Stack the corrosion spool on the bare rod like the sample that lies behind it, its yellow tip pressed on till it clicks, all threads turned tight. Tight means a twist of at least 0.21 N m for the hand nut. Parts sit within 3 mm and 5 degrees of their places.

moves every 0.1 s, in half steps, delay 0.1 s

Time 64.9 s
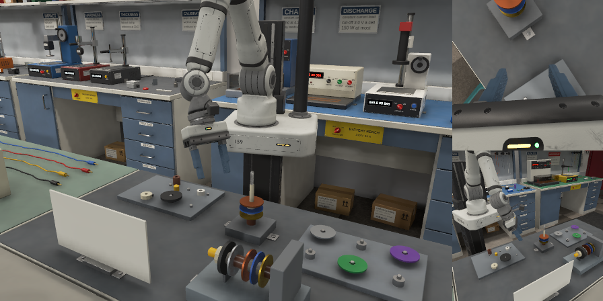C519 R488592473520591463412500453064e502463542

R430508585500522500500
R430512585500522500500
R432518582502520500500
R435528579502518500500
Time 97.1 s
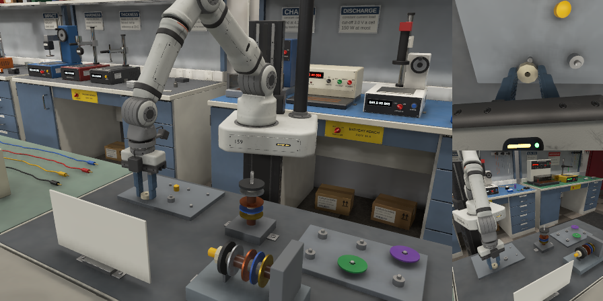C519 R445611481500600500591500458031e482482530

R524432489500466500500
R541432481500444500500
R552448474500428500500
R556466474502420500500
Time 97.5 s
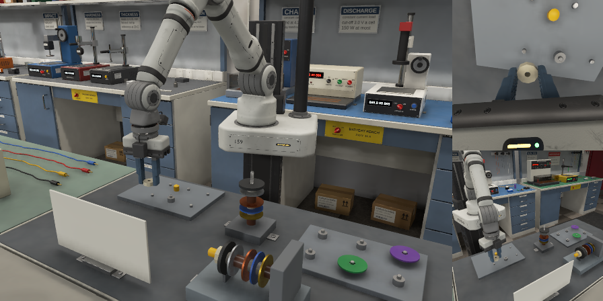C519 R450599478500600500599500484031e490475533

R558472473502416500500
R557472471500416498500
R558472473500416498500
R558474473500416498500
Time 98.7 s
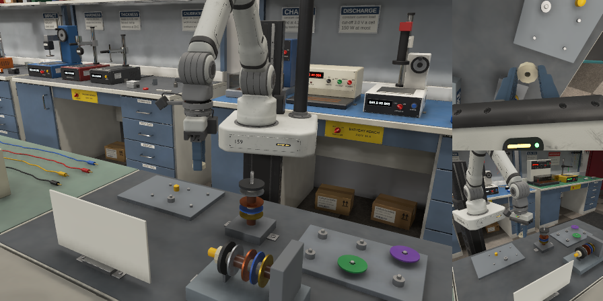C519 R486582462500600500496500600031e510468532

R557472471500418500500
R560472473500418498500
R561474470500416498500
R567480469500416498500
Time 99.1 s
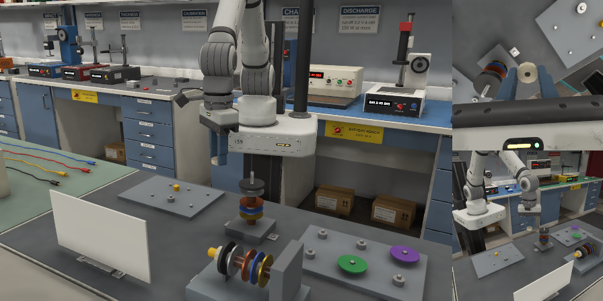C519 R498577456500600500442500581031e516467531

R574486464500418500500
R570492466500432500500
R558498473500452500500
R535502484500472498500
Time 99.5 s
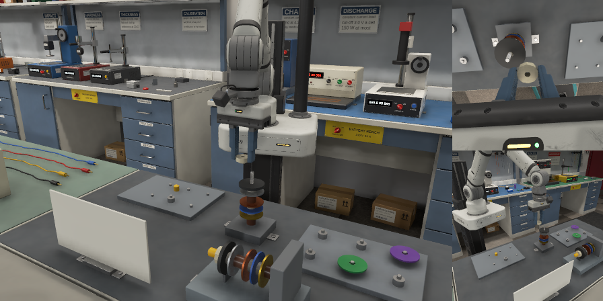C519 R512574449499600500409499541031e522469528

R515502493
hold
hold
hold
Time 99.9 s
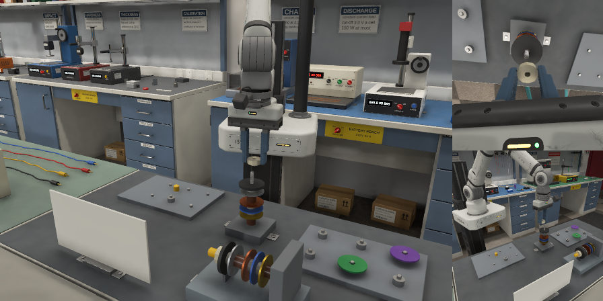C519 R515575447500600500406500534031e522469528

hold
R498502490
R493504479
R493512477
R495518485
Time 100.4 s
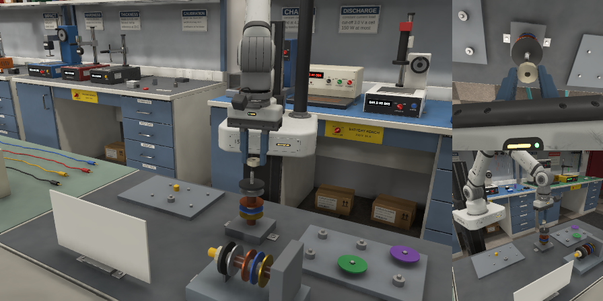C519 R514575445500600500406500534031e522471525

R499520494
R500522498
R500530500
R500532500
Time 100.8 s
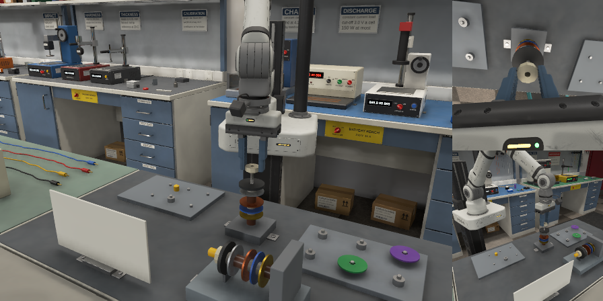C519 R514579443500600500406500534031e521473523

R500522502
R500514502
R500508502
hold
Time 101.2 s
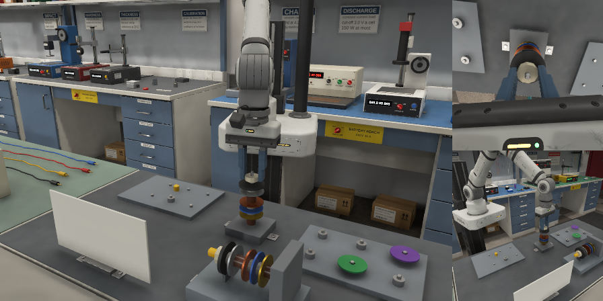C519 R514583443500600500406500534031e521474521

hold
R500506502500546500500
R500506502500592500500
R500506502500616500500
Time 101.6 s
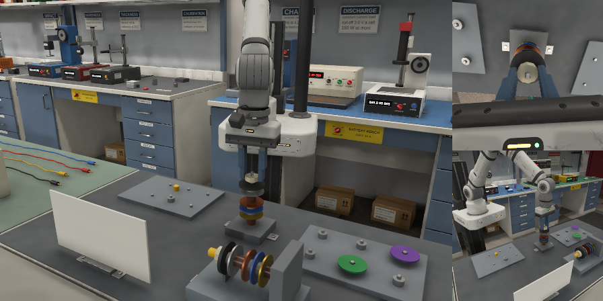C519 R514583443500600499414500551031e521475521

R500506502500618500500
R500506502500620500500
R500506502500620500500
R500506502500620500500
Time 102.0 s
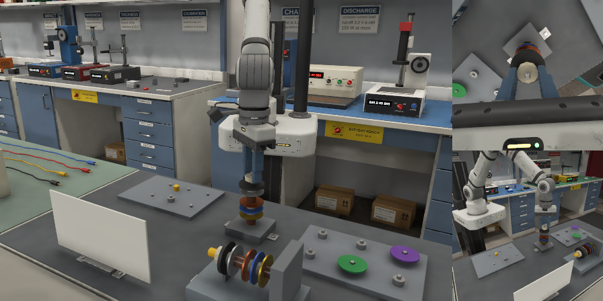C519 R514583443500600500479500598031e521475521

R500504502500620500500
R501504504500620500500
R501504504500620500500
R501504504500622500500
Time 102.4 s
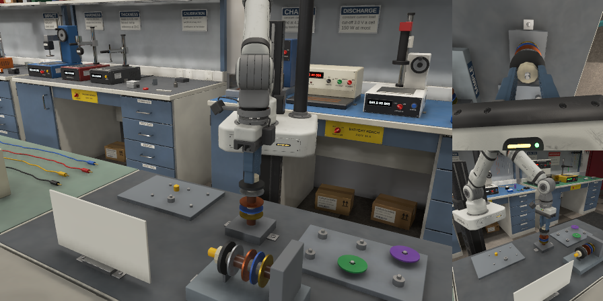C519 R514583443500600499557500582031e521475521

R501504504500622500500
R501504504500620500500
R501504504500620500500
R501504504502620500500
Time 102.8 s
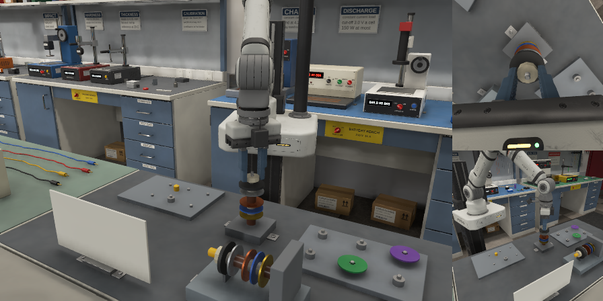C519 R514583443500600499599500513031e521475521

R501504504502620500500
R501504504502620500500
R503504503500620500500
R503502503500620500500
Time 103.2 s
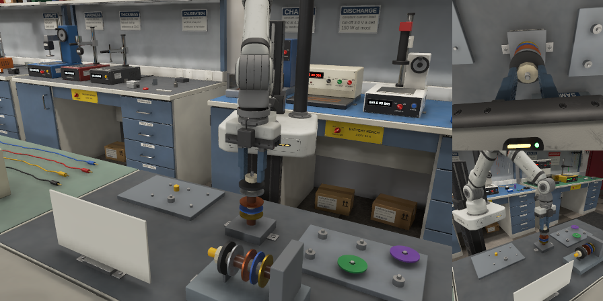C519 R514583443500600499577500436031e521475521

R503502503502620500500
R503502503502620500500
R503502503500620500500
R503502503500620500500
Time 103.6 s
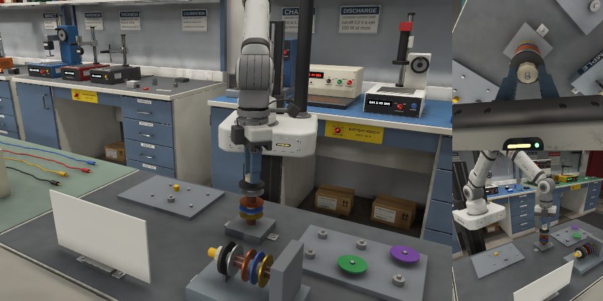C519 R514583443500600500505500400031e521475521

R503502503500620500500
R503502503500620500500
R502502502500620500500
R502502502500620500500
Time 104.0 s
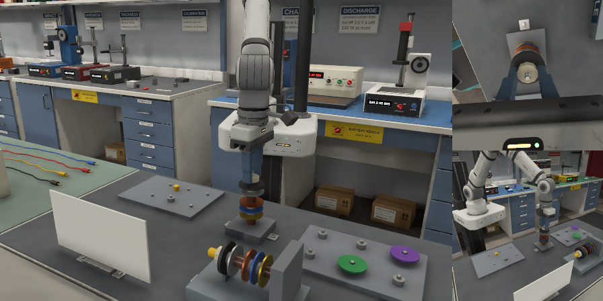C519 R514583443500600500430500429031e521475521

R502502502500614500500
R502502502500574500500
R502502502500532500500
hold
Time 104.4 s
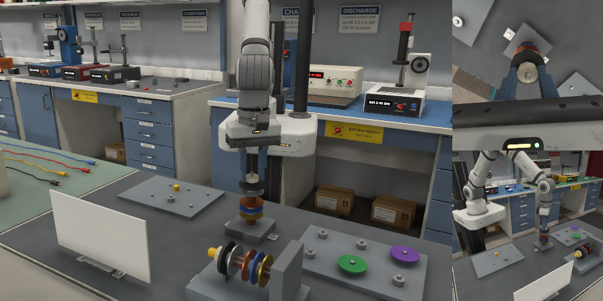C519 R514583443500600500401500484031e521475521

hold
R502502502500500500511
hold
hold
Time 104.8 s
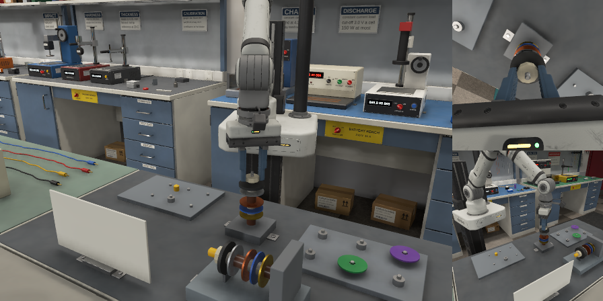C519 R514583443500600500401500485031e521475521

hold
hold
hold
R500498500500492500500
R500498500500454500500
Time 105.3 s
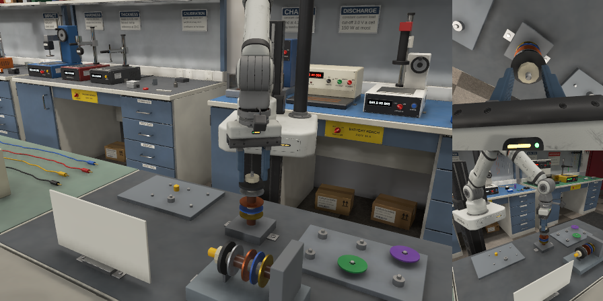C519 R514584443500600500401500485042e521475521

R500498500500412500500
R500500500500388500500
R500500500500382500500
R500500500500382500500
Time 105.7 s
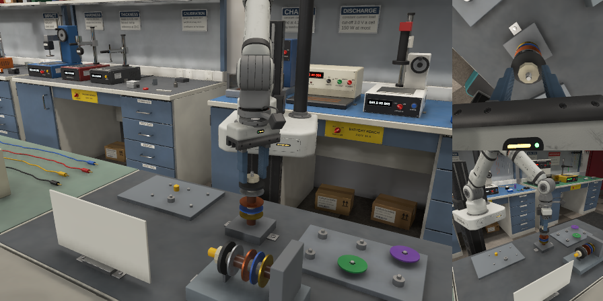C519 R514584443500600500427500432042e521475521

R500498502502382500500
R500498502502382500500
R498500500500380498500
R498500500500380498500
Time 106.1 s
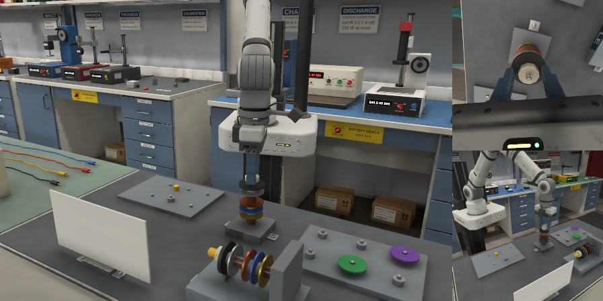C519 R514583443500600500501500400042e521475521

R500500500500382500500
R502498500500382500500
R500500500502382500500
R498500500502382500500
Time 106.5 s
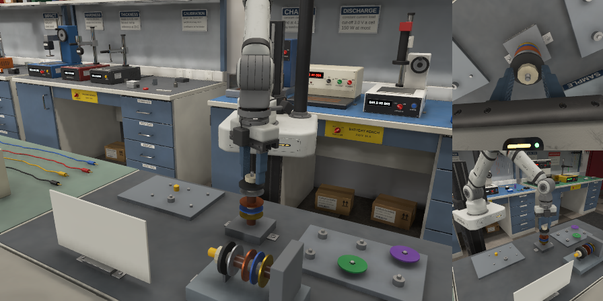C519 R514583443500600500574500433042e521475521

R500500500500382500500
R502498500500382498500
R500498502500382500500
R498500500500380500500
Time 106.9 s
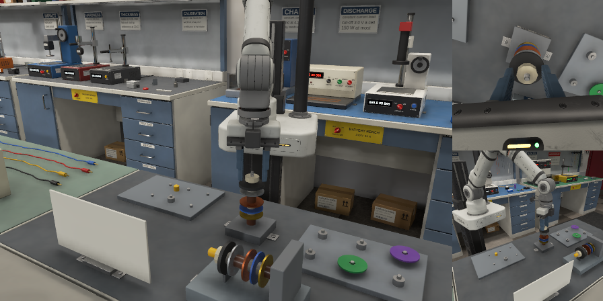C519 R514583443500600500600500509042e521475521

R500500500500380500500
R500500500500382500500
R500500500500382500500
R500498500500382500500
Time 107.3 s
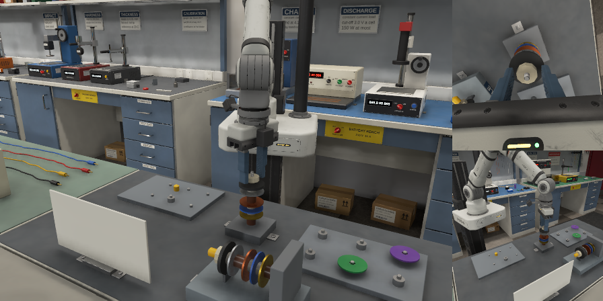C519 R514583443500600500560500580042e521475521

R500498500502382500500
R500498502502382500500
R500500502500380500500
R500500500500380498500
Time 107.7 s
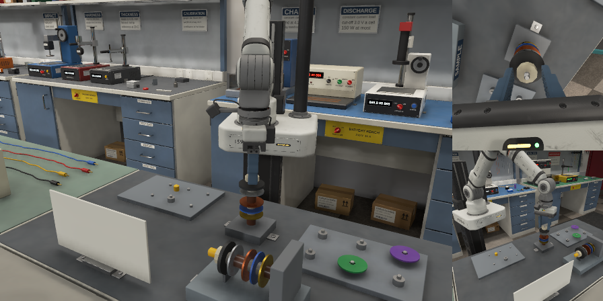C519 R514583443500600501482499598042e521475521

R500500500500382498500
R500500500500382500500
R500498500500390500500
R500498500500428500500
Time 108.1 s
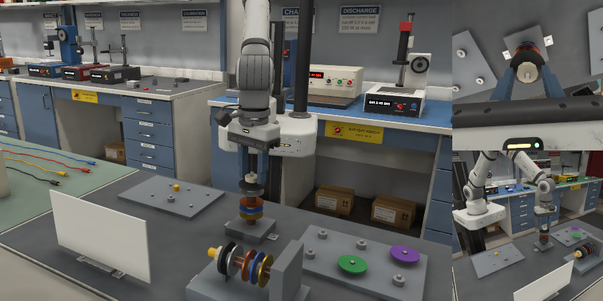C519 R514583443500600500416500554042e521475521

R500500500500470500500
hold
hold
hold
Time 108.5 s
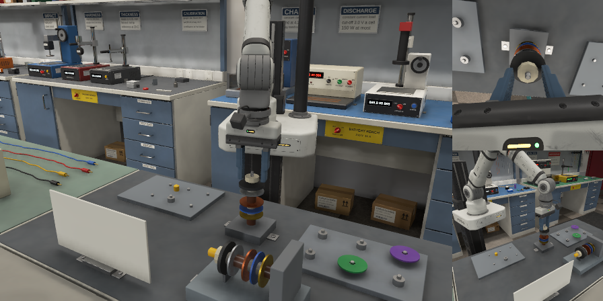C519 R514583443500600500406500534042e521475521

R500500500500500500460
R500500500500500500460
R500500500500500500460
R500500500500500500460
hold
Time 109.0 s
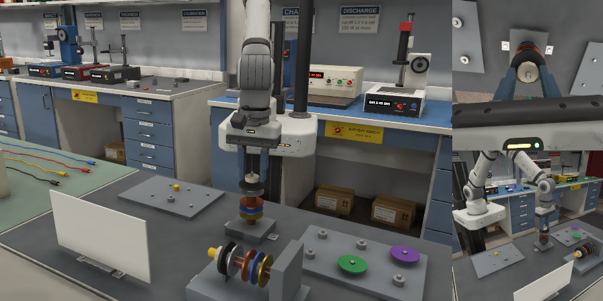C519 R514583443500600500406500534030e521475521

hold
R500498500500524500500
R500500500500568500500
R500500500500604500500
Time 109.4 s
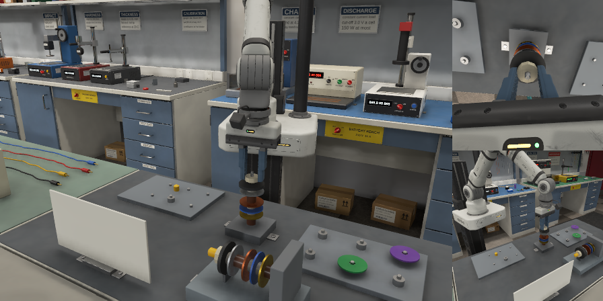C519 R514583443500600500410500544030e521475521

R500500500500618500500
R500500500500618500500
R500500502500618500500
R500500502500618502500
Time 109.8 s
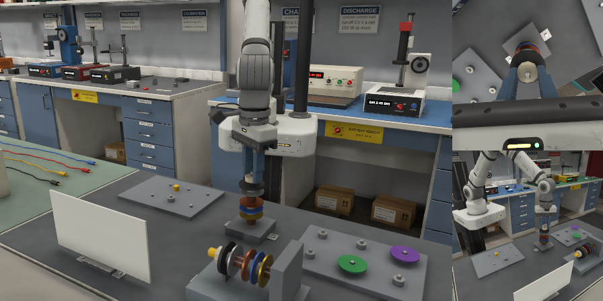C519 R514583443500600500469500595030e521475521

R498500502500620502500
R498500502500620502500
R498500502500620500500
R501500504500618500500
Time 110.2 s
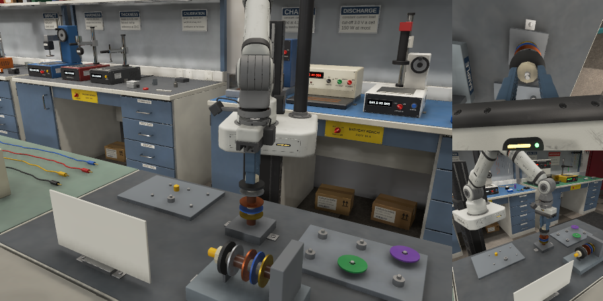C519 R514583443500600500550500587029e521475521

R501500504500618500500
R501500504500618500500
R501500504500618502500
R501500504500618502500
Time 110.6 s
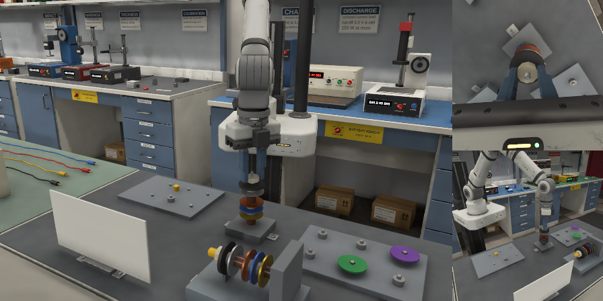C519 R514583443500600500597500523029e521475521

R501500504500620502500
R501500504500620500500
R503500503502618500500
R503500503502618500500
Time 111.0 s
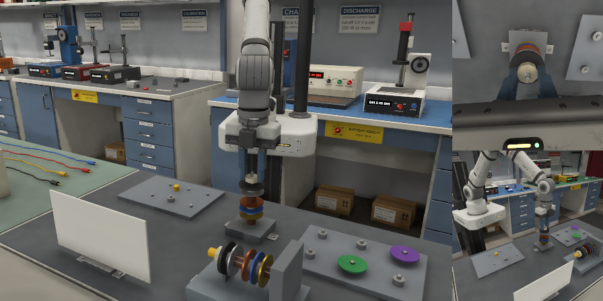C519 R514583443500600499582500443029e521475521

R503500503500618500500
R503500503500620500500
R503500503500620500500
R503500503500618500500
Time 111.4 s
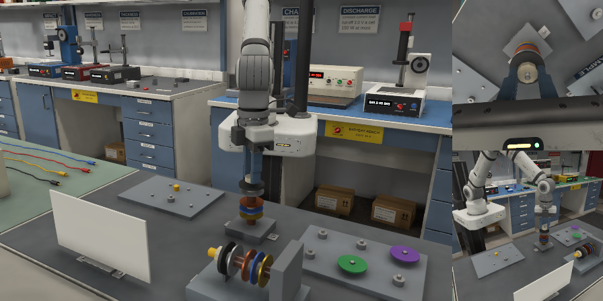C519 R513583443500600500514500401029e521475521

R503500503500618500500
R503500503500618500500
R502500502500618500500
R502500502500618502500
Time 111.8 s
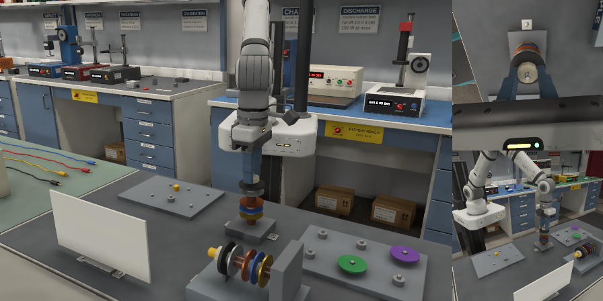C519 R514584443500600500437500422029e521475521

R502500502500620502500
R502500502500594502500
R502500502500550500500
hold
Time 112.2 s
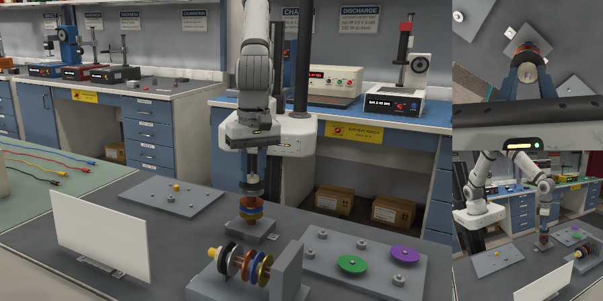C519 R514584443500600500401500483029e521475521

R502500502500502502500
hold
hold
R502500502500500500513
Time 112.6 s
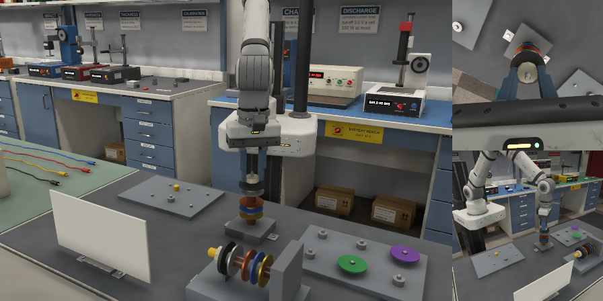C519 R514584443500600500401500486029e521475521

hold
hold
hold
R498498500500490500500
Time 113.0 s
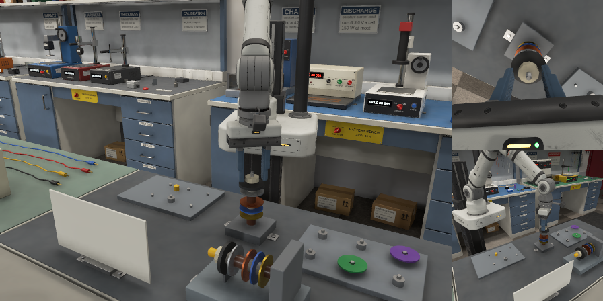C519 R514584443500600500401500486042e521475521

R500498500500452500500
R500498500500412500500
R500500500500388500500
R500500500500382500500
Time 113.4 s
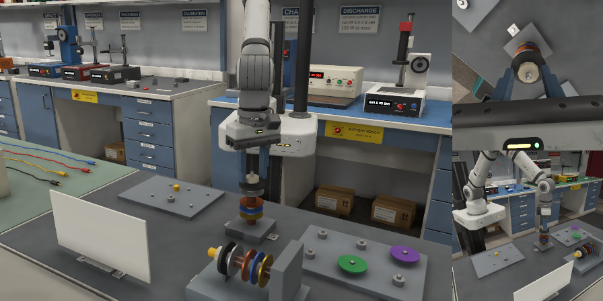C519 R514583443500600500420500440042e521475521

R500500500500382500500
R500500502500382500500
R500500502502382500500
R500500500502380500500
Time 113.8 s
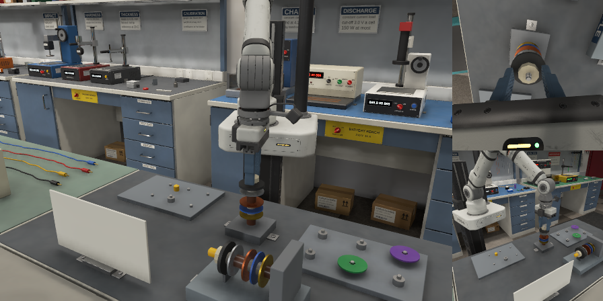C519 R514584443500600500490500400042e521475521

R500500500500380498500
R500500500500382498500
R498498500500382500500
R500500500500382500500
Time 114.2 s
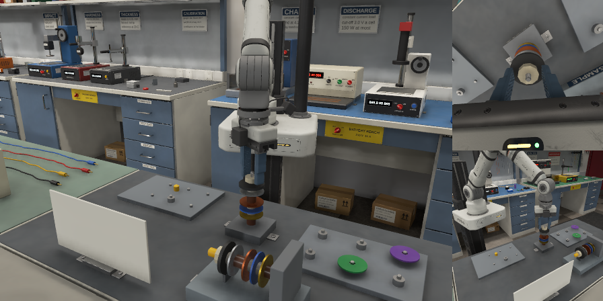C519 R514584443500600500567500426042e521475521

R500500500500382500500
R500498502500382500500
R500498500500380500500
R500500500502380500500
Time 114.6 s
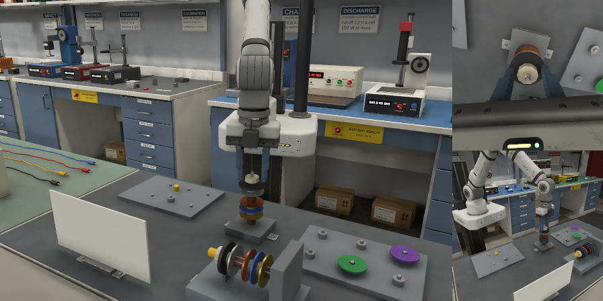C519 R514583443500600500600500499042e521474521

R500500500502382500500
R500500500500382500500
R500498500500382500500
R500500502500382500500
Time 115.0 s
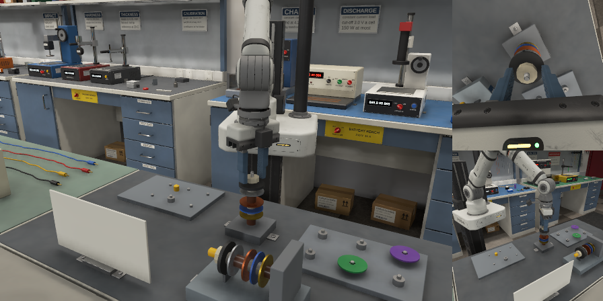C519 R514583443500600500568500573042e521475521

R500500500500382500500
R500500500500380498500
R500498500500380500500
R500500500500382500500
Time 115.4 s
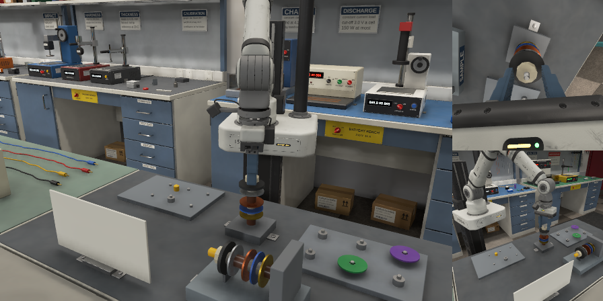C519 R514584443500600500492500600042e521475521

R500500500500382500500
R500500500502382500500
R500500500500382500500
R500500500500388498500
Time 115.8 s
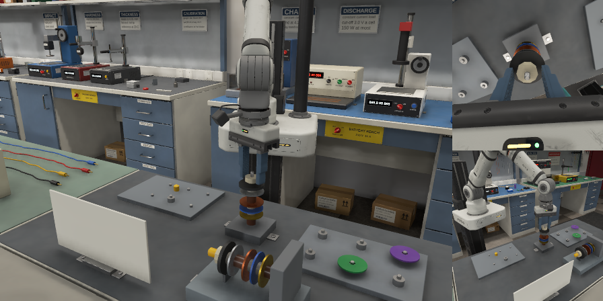C519 R514584443500600500422500562042e521475521

R500498502500426498500
R500498500500470500500
hold
R500500500
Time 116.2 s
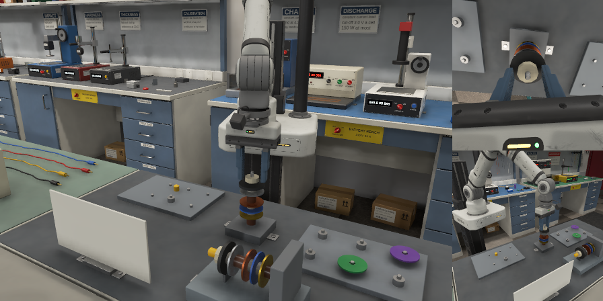C519 R514583443500600500406500533042e521475521

hold
hold
R500500500500500500460
R500500500500500500460
R500500500500500500460
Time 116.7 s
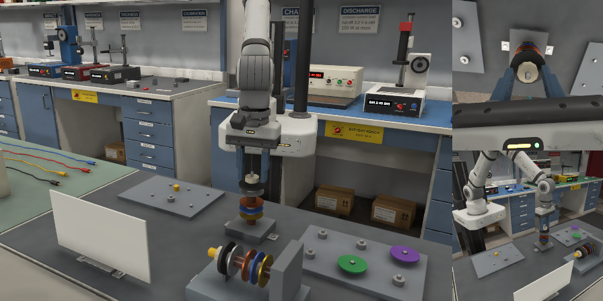C519 R514584443500600500406500534036e521475521

hold
R500498502500508500500
R500498502500546500500
R500498502500588500500
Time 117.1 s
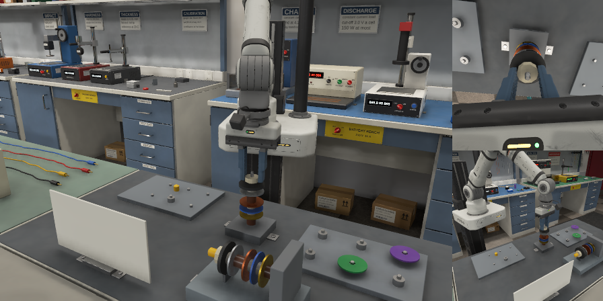C519 R514584443500600500407500538031e521475521

R500500502500612500500
R500500502500618500500
R500500502500620500500
R500500502500620500500
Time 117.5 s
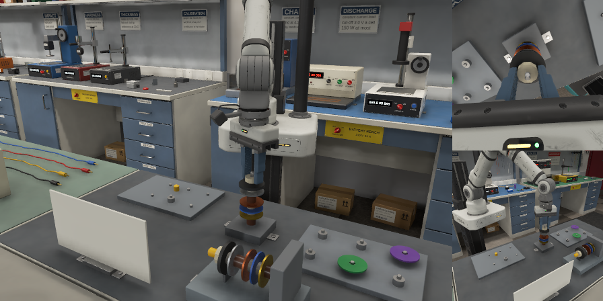C519 R514584443500600500459500591031e521475521

R500500502500620502500
R500500502500618502500
R498500502500618502500
R499500504500620500500
